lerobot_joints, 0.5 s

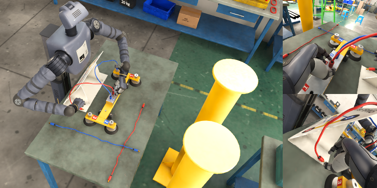R joints -44 36 10 130 86 -79 -91, 169 -195 894, 0 29 -96, -14 95 28, 16, tips 15 25 125, 15 69 126, 6 44 74, -10 40 66, -21 39 60. L joints 33 46 -67 114 79 -36 21, 357 3 941, -45 -56 -69, -78 63 0, 15, tips 15 -26 124, 15 -68 126, 7 -43 74, -10 -41 65, -21 -39 59. Torso joints 801. Base. Camera 837 -1128 2478, -14 61 -78, 93 35 11
{"right_j1.pos": -44.0, "right_j2.pos": 35.6, "right_j3.pos": 10.1, "right_j4.pos": 130.2, "right_j5.pos": 86.3, "right_j6.pos": -79.3, "right_j7.pos": -91.1, "right_grip.pos": 17, "right_thumb_x.pos": 14.7, "right_thumb_y.pos": 25.3, "right_thumb_z.pos": 124.6, "right_index_x.pos": 15.1, "right_index_y.pos": 69.5, "right_index_z.pos": 125.5, "right_middle_x.pos": 6.4, "right_middle_y.pos": 43.7, "right_middle_z.pos": 73.9, "right_ring_x.pos": -9.6, "right_ring_y.pos": 40.1, "right_ring_z.pos": 66.0, "right_little_x.pos": -21.1, "right_little_y.pos": 39.0, "right_little_z.pos": 59.8, "left_j1.pos": 33.2, "left_j2.pos": 45.8, "left_j3.pos": -66.9, "left_j4.pos": 113.6, "left_j5.pos": 79.4, "left_j6.pos": -35.6, "left_j7.pos": 21.1, "left_grip.pos": 15, "left_thumb_x.pos": 14.6, "left_thumb_y.pos": -25.9, "left_thumb_z.pos": 123.8, "left_index_x.pos": 15.5, "left_index_y.pos": -68.2, "left_index_z.pos": 125.7, "left_middle_x.pos": 6.5, "left_middle_y.pos": -43.2, "left_middle_z.pos": 74.3, "left_ring_x.pos": -9.8, "left_ring_y.pos": -40.7, "left_ring_z.pos": 65.4, "left_little_x.pos": -21.1, "left_little_y.pos": -38.6, "left_little_z.pos": 59.2, "t1.pos": 801.4, "forward.pos": 0.0, "left.pos": 0.0, "turn_left.pos": 0.0}

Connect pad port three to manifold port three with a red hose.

{"right_j1.pos": -45.7, "right_j2.pos": 35.0, "right_j3.pos": 6.4, "right_j4.pos": 131.6, "right_j5.pos": 79.9, "right_j6.pos": -77.0, "right_j7.pos": -99.3, "right_grip.pos": 17, "right_thumb_x.pos": 14.8, "right_thumb_y.pos": 25.2, "right_thumb_z.pos": 124.6, "right_index_x.pos": 15.3, "right_index_y.pos": 69.2, "right_index_z.pos": 125.4, "right_middle_x.pos": 6.4, "right_middle_y.pos": 43.7, "right_middle_z.pos": 73.7, "right_ring_x.pos": -9.7, "right_ring_y.pos": 40.3, "right_ring_z.pos": 66.0, "right_little_x.pos": -20.9, "right_little_y.pos": 38.9, "right_little_z.pos": 59.8, "left_j1.pos": 33.2, "left_j2.pos": 45.8, "left_j3.pos": -66.9, "left_j4.pos": 113.6, "left_j5.pos": 79.4, "left_j6.pos": -35.5, "left_j7.pos": 21.1, "left_grip.pos": 15, "left_thumb_x.pos": 14.0, "left_thumb_y.pos": -25.5, "left_thumb_z.pos": 123.8, "left_index_x.pos": 15.4, "left_index_y.pos": -67.9, "left_index_z.pos": 125.7, "left_middle_x.pos": 6.5, "left_middle_y.pos": -43.3, "left_middle_z.pos": 74.1, "left_ring_x.pos": -9.8, "left_ring_y.pos": -40.8, "left_ring_z.pos": 65.6, "left_little_x.pos": -21.0, "left_little_y.pos": -39.0, "left_little_z.pos": 58.4, "t1.pos": 801.4, "forward.pos": 0.2, "left.pos": 0.0, "turn_left.pos": 0.0}
